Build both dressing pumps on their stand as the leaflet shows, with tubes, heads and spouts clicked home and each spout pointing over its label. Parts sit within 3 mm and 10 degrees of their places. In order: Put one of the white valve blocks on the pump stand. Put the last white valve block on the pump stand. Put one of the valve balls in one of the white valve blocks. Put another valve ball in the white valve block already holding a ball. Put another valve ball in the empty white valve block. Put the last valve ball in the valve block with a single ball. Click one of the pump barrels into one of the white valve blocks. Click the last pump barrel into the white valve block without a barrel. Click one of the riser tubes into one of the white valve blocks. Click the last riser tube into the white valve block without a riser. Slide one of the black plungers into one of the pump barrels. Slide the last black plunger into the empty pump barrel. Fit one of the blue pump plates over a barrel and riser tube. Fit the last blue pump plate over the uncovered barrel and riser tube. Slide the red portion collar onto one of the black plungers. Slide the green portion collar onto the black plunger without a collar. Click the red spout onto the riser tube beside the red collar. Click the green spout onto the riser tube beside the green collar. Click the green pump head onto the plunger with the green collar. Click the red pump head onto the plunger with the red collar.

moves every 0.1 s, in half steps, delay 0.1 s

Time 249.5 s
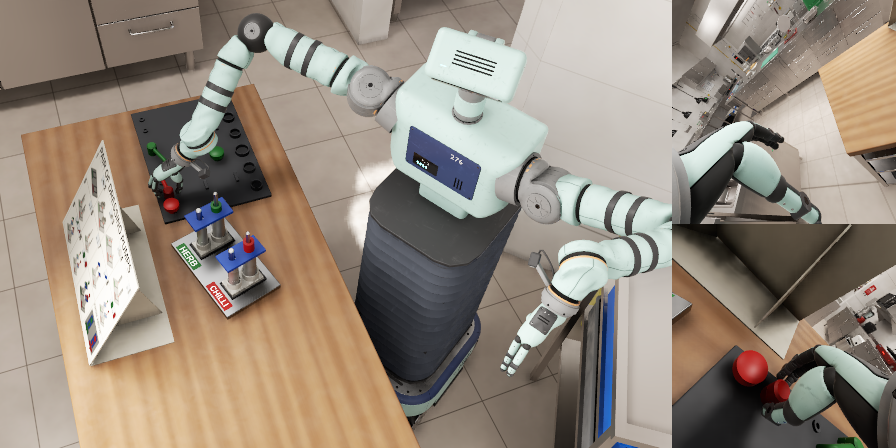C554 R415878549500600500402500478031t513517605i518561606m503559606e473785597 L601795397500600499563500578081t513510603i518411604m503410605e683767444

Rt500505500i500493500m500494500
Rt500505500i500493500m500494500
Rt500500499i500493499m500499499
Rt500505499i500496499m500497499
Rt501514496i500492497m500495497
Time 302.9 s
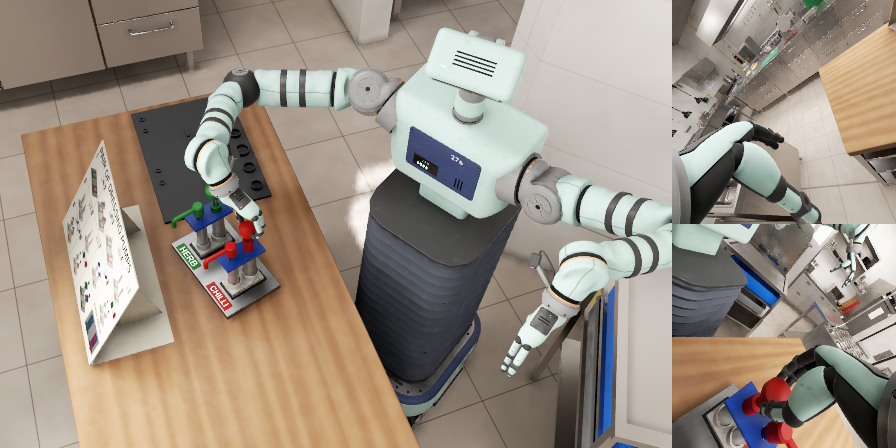C554 R472831488500600499578499437031t515516604i517559605m503560605e464804570 L601795397500600499563500578081t513510603i518411604m503410605e683767444

hold
R503494501
R501492502
hold
R502494504
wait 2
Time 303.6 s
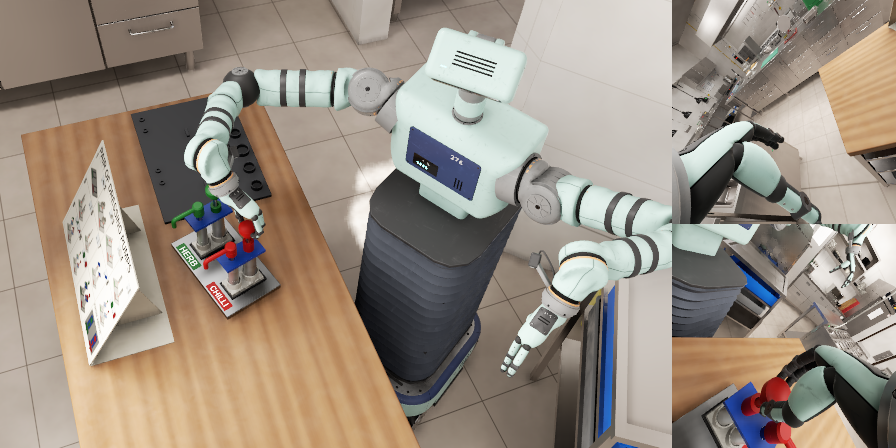C554 R472831488500600499578499438031t515516604i517559605m503560605e464803570 L601795397500600499563500578081t513510603i518411604m503410605e683767444

hold
R501500502t501525493i500484496m501491498
R501502502t499500500i500499500m500499500
R501502502t500499500i500501500m500501500
Rt500499500i500501500m500501500
Rt500499500i500502500m500502500
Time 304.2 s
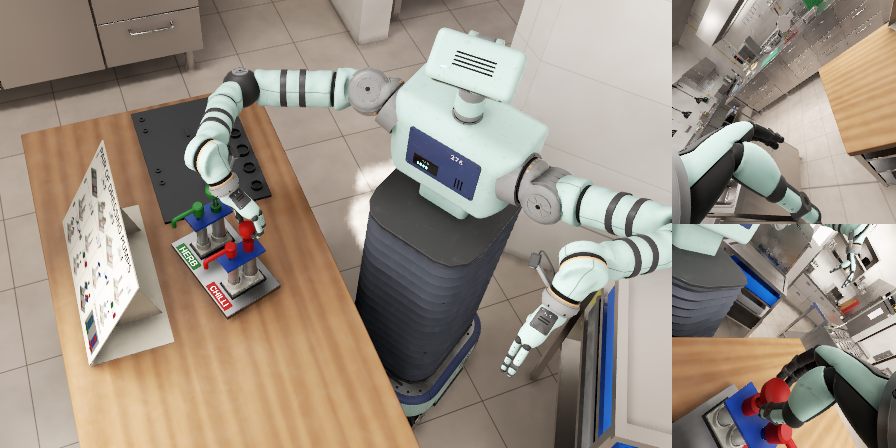C554 R472831488500600499578499438035t515513605i517560605m503561605e464803570 L601795397500600499563500578081t513510603i518411604m503410605e683767444

R501492502t500499500i500503500m500503500
R501470502t500493499i500509500m500509500
R494450505t499490499i500514500m500513500
R459454516m501512500
R421470529t498495500i501506500m501506500
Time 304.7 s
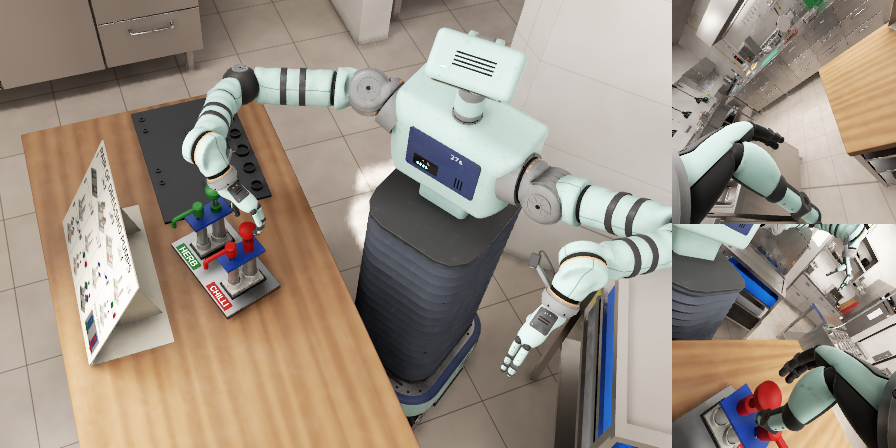C554 R470825488500600499578499438054t514506604i517572605m503572605e464801569 L601795397500600499563500578081t513510603i518411604m503410605e683767444

R395486545
R383498558
R384508568
R391512578
R404516592 L503498503
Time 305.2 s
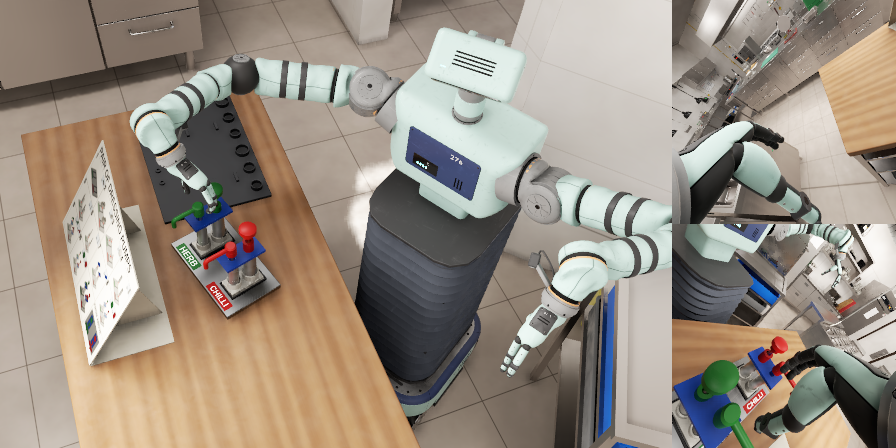C554 R441824502501600499578498438060t513502604i518575605m504575605e464794571 L601795397500600499563500578081t513510603i518411604m503410605e683767444

R417520603
R433522614
R450524622
R468528629
R485530632
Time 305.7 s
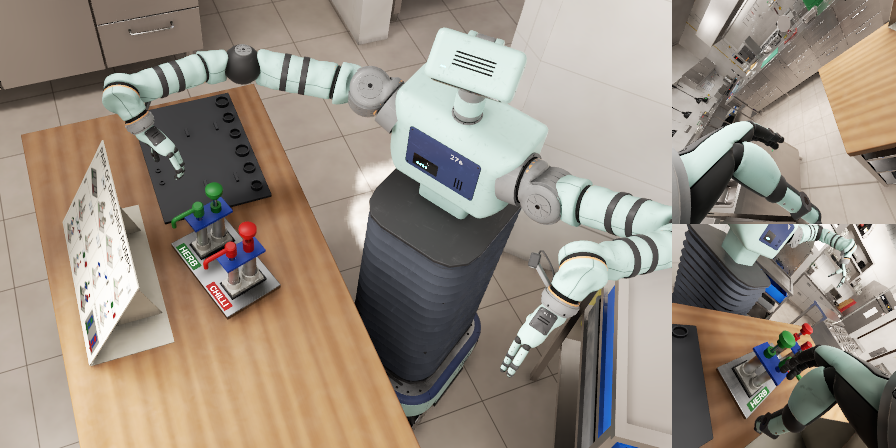C554 R422830532501600498578499437060t513502604i518575605m504575605e465791576 L601795397500600499563500578081t513510603i518411604m503410605e683767444

R501532632503500501500
R515534629
R525536623
R531538611
R527538582
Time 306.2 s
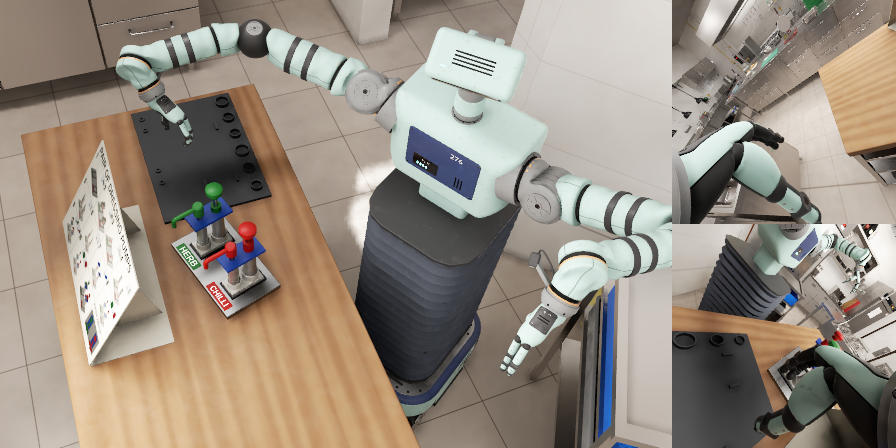C554 R423839564500600499578499437060t513502604i518575605m504575605e472789596 L601795397500600499563500578081t513510603i518411604m503410605e683767444

R519534551
R511522524
hold
hold
hold
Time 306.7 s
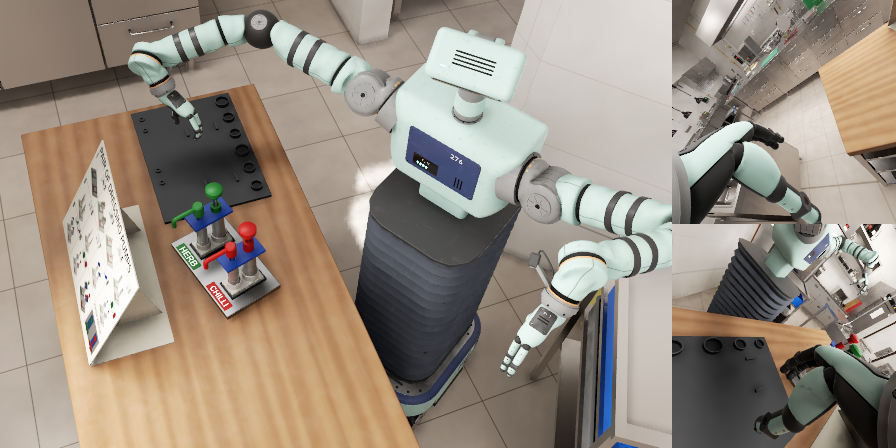C554 R427847576500600500578500437060t513502604i518575605m504575605e476787603 L601796397500600499563500578081t513510603i518411604m503410605e683767444

hold
hold
R503496501
hold
R504496500
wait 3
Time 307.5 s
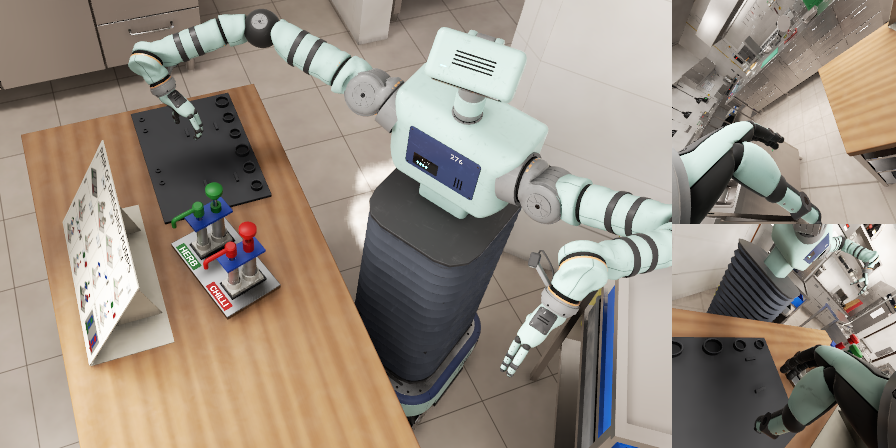C554 R428846576500600500578500437060t513502604i518575605m504575605e476786603 L601795397500600499563500578081t513510603i518411604m503410605e683767444

hold
hold
hold
hold
hold
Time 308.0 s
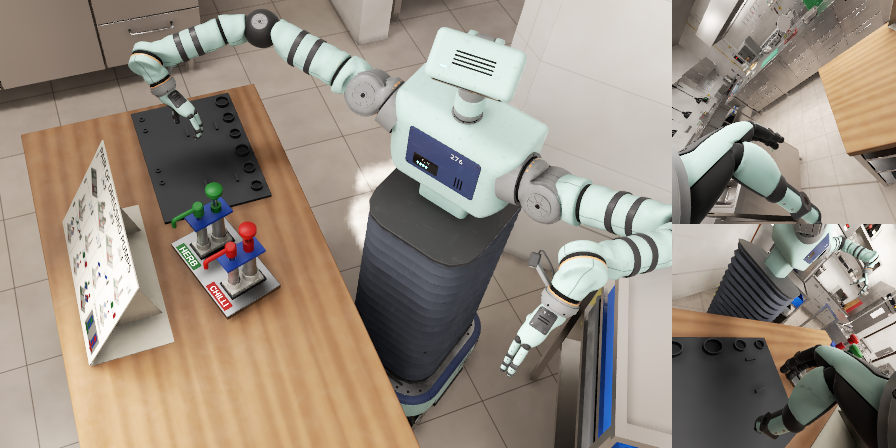C554 R428846576500600500578500437060t513502604i518575605m504575605e476786603 L601795397500600499563500578081t513510603i518411604m503410605e683767444

hold
hold
hold
hold
hold
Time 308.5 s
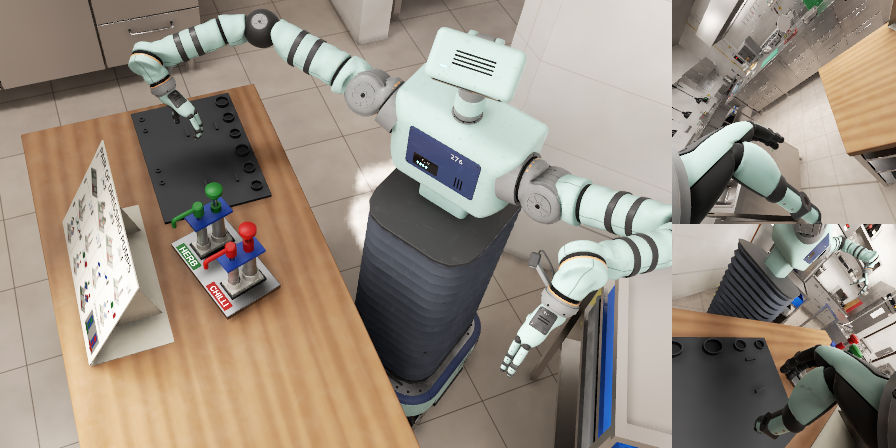C554 R428846576500600500578500437060t513502604i518575605m504575605e476786603 L601795397500600499563500578081t513510603i518411604m503410605e683767444

done
